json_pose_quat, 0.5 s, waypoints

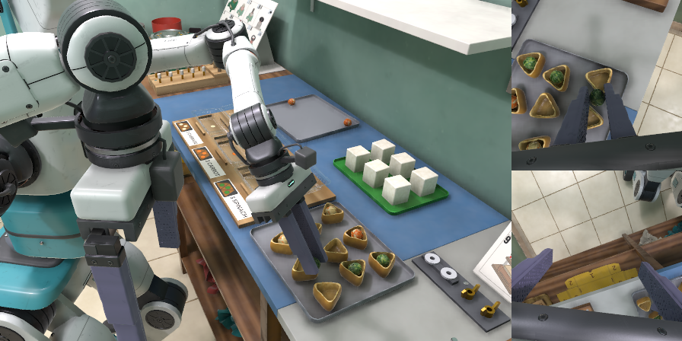R 342 -376 261, 0 0 -100, 0 100 0, 128. L 537 -150 78, 43 -24 -87, -50 -87 0, 23. Base. Camera 485 -688 616, -8 83 -55, 100 8 -1
{"right": {"position": [0.342, -0.376, 0.261], "rotation": [0.000, 0.001, 1.000, 0.000], "gripper": 0.128}, "left": {"position": [0.537, -0.150, 0.078], "rotation": [0.064, 0.934, -0.251, 0.245], "gripper": 0.023}, "base": [0.000, 0.000, 0.000]}

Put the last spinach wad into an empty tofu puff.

{"left": {"position": [0.538, -0.157, 0.074], "rotation": [0.066, 0.933, -0.251, 0.249]}}
